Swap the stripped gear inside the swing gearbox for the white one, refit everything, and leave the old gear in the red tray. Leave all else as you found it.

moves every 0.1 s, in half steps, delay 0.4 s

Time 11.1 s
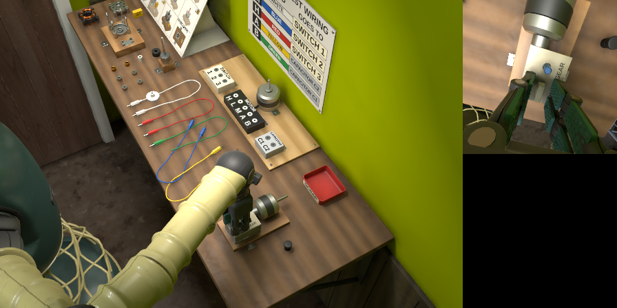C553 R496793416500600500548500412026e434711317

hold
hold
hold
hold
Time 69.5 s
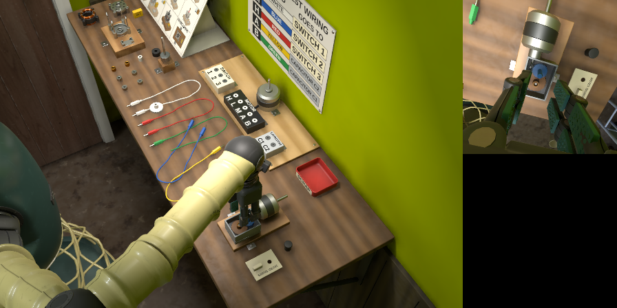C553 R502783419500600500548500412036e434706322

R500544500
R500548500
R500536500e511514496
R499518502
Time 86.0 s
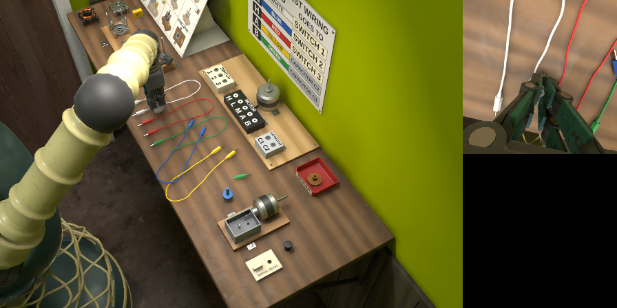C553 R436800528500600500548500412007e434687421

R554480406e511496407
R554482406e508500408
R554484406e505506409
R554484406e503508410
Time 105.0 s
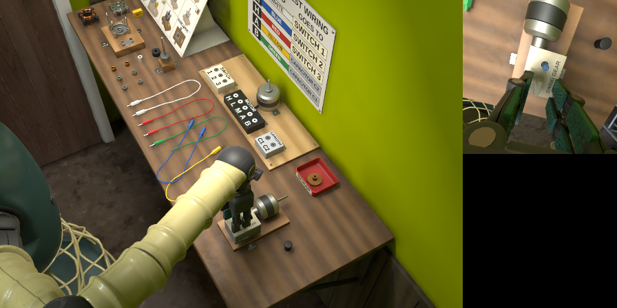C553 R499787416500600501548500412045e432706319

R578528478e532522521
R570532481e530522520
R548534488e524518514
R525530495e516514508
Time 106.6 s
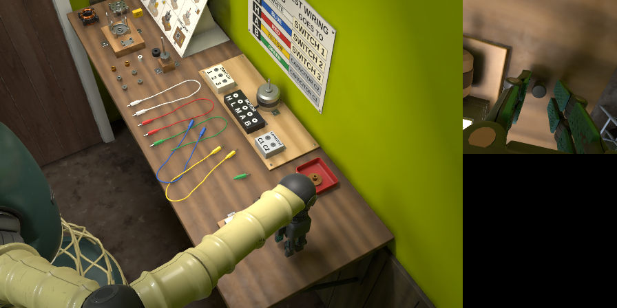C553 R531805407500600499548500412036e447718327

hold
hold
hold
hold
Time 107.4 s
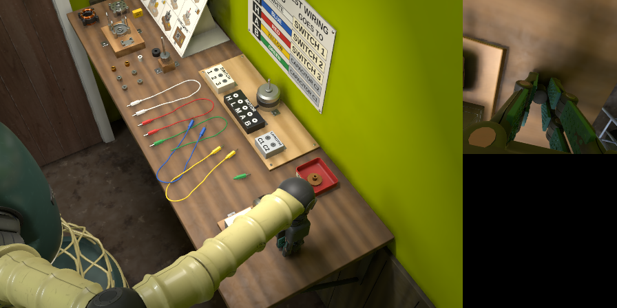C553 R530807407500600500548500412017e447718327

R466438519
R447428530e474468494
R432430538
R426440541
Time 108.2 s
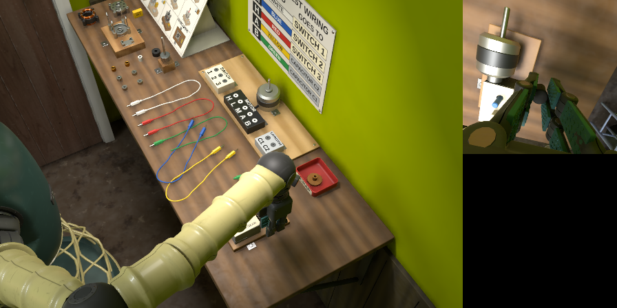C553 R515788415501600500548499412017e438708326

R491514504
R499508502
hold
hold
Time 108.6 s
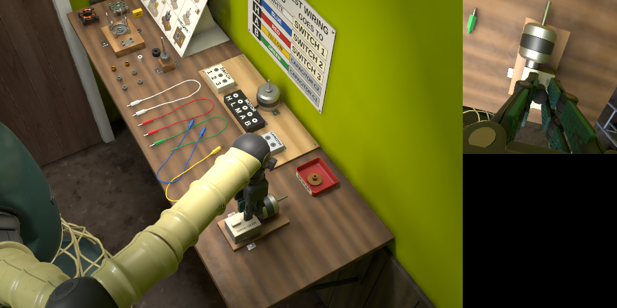C553 R505785421500600499548499412017e435704326

hold
R500502500
R500506500
R499510502
R499510502
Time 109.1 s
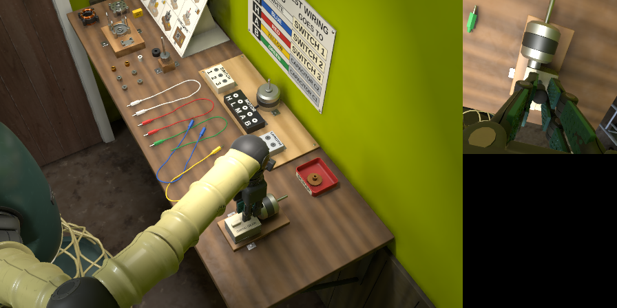C553 R505786421500600500548500412017e436705326

R500510500
R500510500
R499510502
R497510501
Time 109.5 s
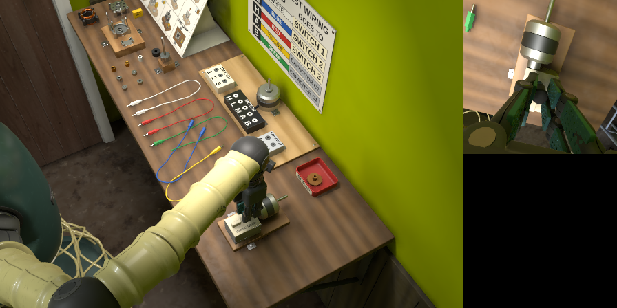C553 R505788421500600499548500412017e436705326

R497510501
R500514500
R500516500
hold
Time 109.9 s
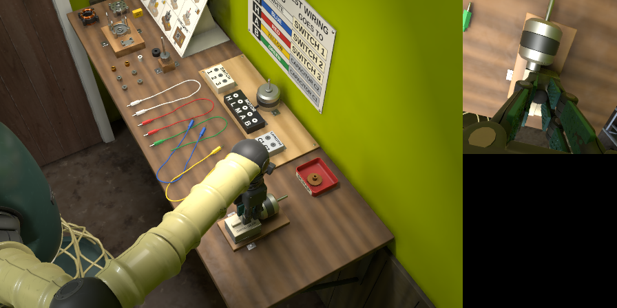C553 R505789421500600500548500412017e437705326

R500512500
R500508500
R500504500
R500500500
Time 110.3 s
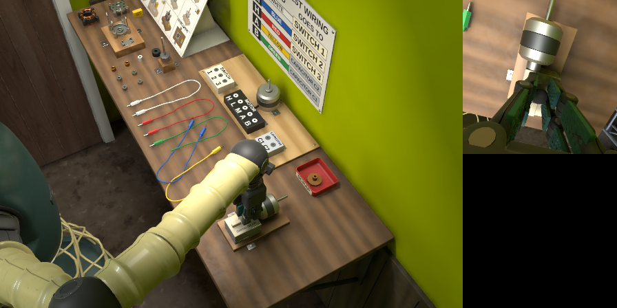C553 R505790421500600500548500412017e437705326

R500498500
hold
hold
R499498502500500500519
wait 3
R500492500
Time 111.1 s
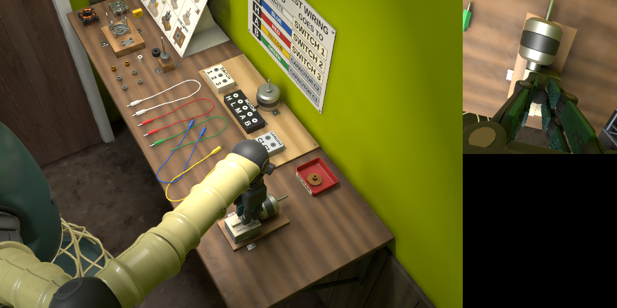C553 R505790421500600500548500412019e436705326

R500480500e497500496
R499462502500500500524e493496496
R499448502e488488501
R499438502500500500533e486482502
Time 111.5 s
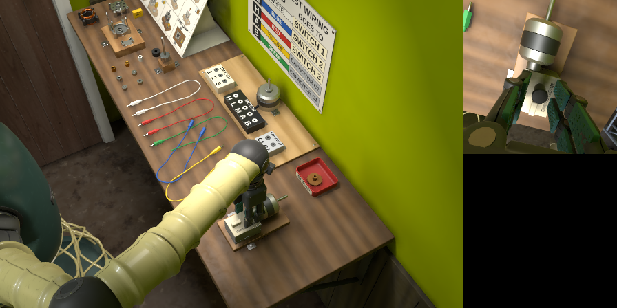C553 R505789421500600500548500412036e436705326

R499434502e485480504
R500442500e487484504
R500456500e491488504
R500474500e496492504
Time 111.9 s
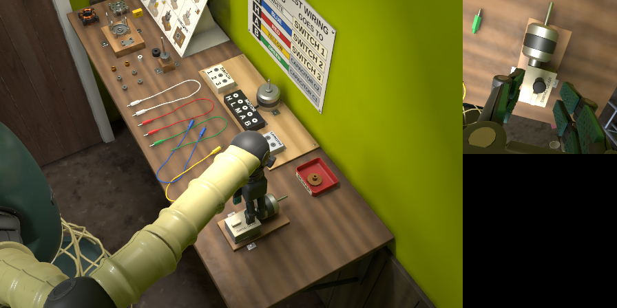C553 R505778421500600500548500412071e434703326

Re499498502
hold
hold
R499500502
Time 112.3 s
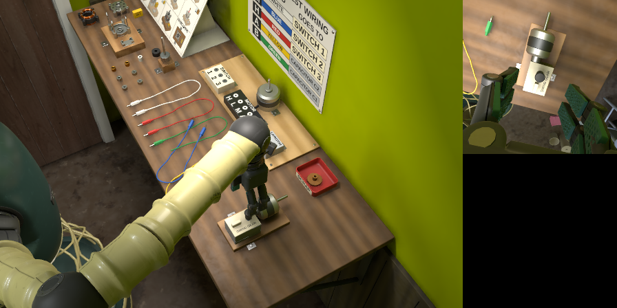C553 R505768421500600500548500412070e432700326

hold
hold
hold
hold
hold
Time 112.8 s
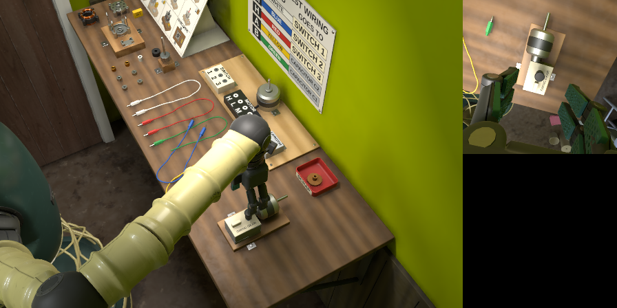C553 R505768421500600500548500412070e432700326

hold
hold
hold
hold
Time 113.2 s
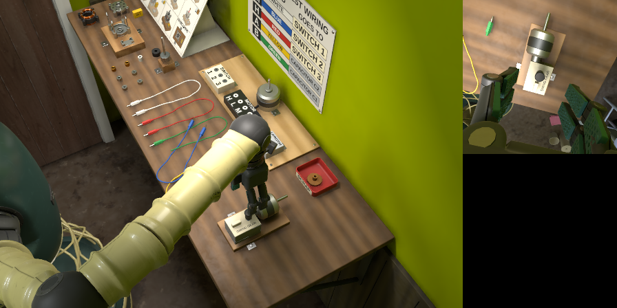C553 R505768421500600500548500412070e432700326

hold
hold
hold
hold
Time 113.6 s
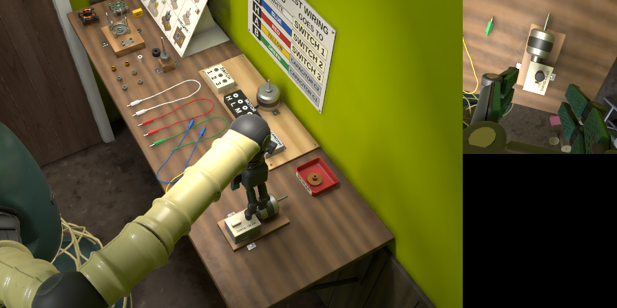C553 R505768421500600500548500412070e432700326

done
